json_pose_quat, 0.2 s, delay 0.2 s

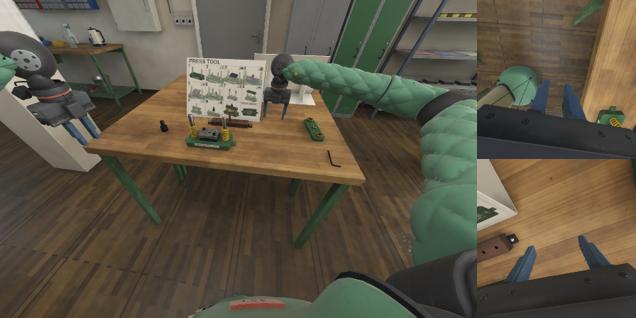R 784 -332 945, 0 0 -100, -49 -87 0, 74. L 623 339 1031, 0 0 -100, 86 -50 0, 26. Camera 142 -18 1315, 71 -16 -69, -21 -98 0
{"right": {"position": [0.784, -0.332, 0.945], "rotation": [0.002, -0.967, 0.255, -0.002], "gripper": 0.074}, "left": {"position": [0.623, 0.339, 1.031], "rotation": [0.000, 0.867, 0.499, -0.001], "gripper": 0.026}}

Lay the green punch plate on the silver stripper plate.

{"right": {"position": [0.761, -0.437, 0.939], "rotation": [0.001, -0.982, 0.189, 0.000]}}
